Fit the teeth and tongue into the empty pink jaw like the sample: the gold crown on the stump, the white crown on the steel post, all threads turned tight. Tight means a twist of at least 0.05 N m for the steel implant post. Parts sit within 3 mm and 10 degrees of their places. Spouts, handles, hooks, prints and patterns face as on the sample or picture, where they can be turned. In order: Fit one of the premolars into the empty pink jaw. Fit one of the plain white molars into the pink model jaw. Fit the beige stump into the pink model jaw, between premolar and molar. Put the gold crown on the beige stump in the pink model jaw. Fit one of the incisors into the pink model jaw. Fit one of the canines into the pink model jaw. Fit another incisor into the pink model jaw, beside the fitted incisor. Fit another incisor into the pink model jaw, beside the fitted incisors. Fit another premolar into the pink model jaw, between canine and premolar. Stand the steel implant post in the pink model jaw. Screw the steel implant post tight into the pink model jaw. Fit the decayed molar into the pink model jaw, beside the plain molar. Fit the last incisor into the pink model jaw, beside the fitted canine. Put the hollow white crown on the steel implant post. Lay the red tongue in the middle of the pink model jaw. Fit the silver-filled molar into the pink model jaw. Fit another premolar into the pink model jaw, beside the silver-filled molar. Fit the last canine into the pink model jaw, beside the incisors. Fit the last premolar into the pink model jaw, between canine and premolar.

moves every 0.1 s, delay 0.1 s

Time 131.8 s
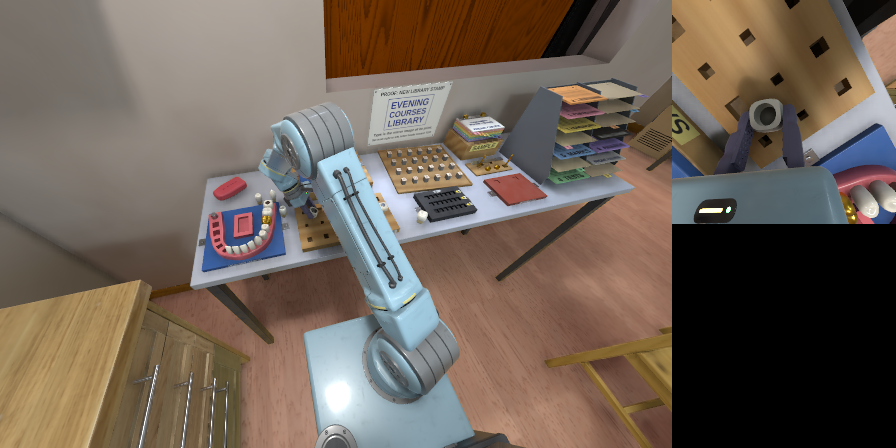C551 R481649379540589478484484403033e494553336 E486551

R500499501499493532500
R501500500500493533500
R501500500501493533500e549488504
R501501500502493534500e545493505
R500502500503493533500e543498507
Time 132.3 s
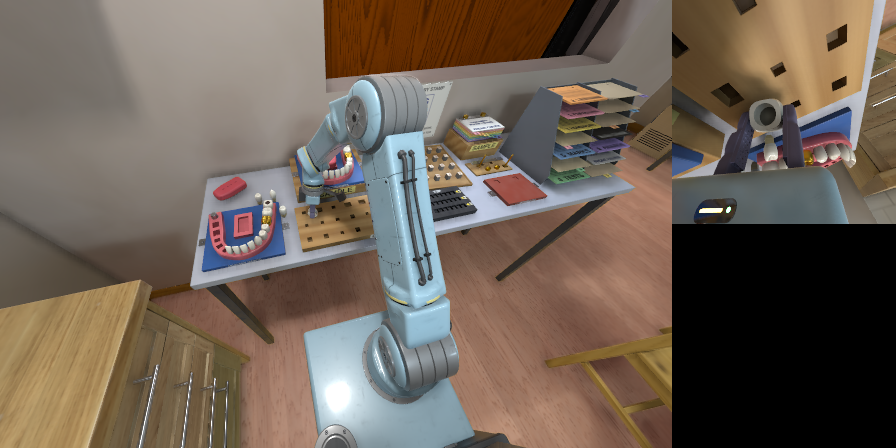C551 R481648379485597480508481402033e519543338 E486551

R500502500504494531500
R501501501504495528500
R501500501504496523500
R500500500503497517500
R499500500501499510500
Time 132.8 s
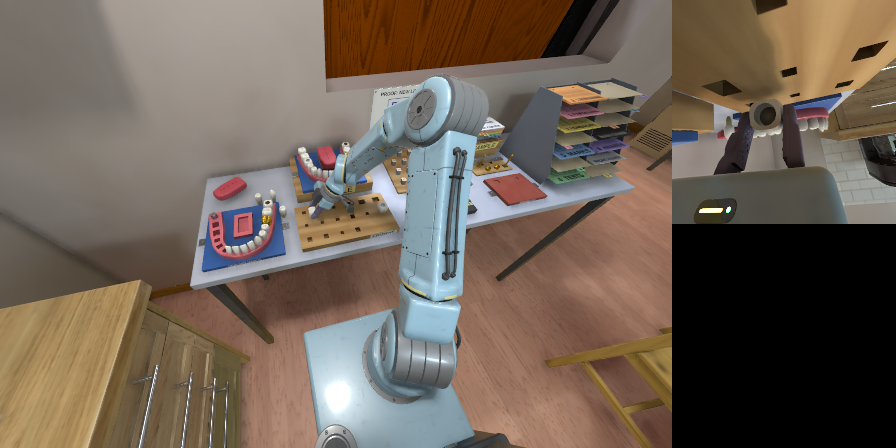C551 R481649379442580484523498403033e544546344 E486551

hold
hold
hold
R501502500502499497500
R501504500503499496500e488495496
